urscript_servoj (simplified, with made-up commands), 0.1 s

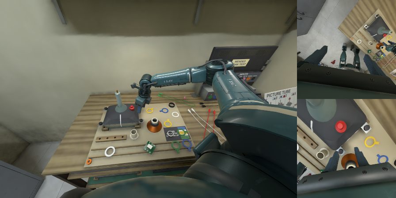R joints 93 55 -108 98 -94 64 14, 505 -272 137, 17 9 -98, 51 -86 1, 47. L joints 146 11 -138 47 -31 108 -158, 500 181 564, 0 0 -100, 0 -100 0, 110. Torso joints 423. Base. Head -34 39. Camera 100 -49 582, 64 -44 -62, -57 -82 0
right: servoj([1.6235, 0.9578, -1.8860, 1.7095, -1.6394, 1.1111, 0.2366])
right: rq_move(147)
left: servoj([2.5398, 0.1933, -2.4144, 0.8281, -0.5459, 1.8880, -2.7616])
left: rq_move(0)
set_torso([0.423])
set_base([0.000, 0.000, 0.0000])
set_head([-0.6021, 0.6744])

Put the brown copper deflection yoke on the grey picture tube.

right: servoj([1.5820, 1.1813, -1.9026, 1.9225, -1.7731, 0.9633, 0.2661])
right: rq_move(116)
left: servoj([2.5409, 0.1934, -2.4146, 0.8296, -0.5464, 1.8872, -2.7611])
set_head([-0.6008, 0.6743])
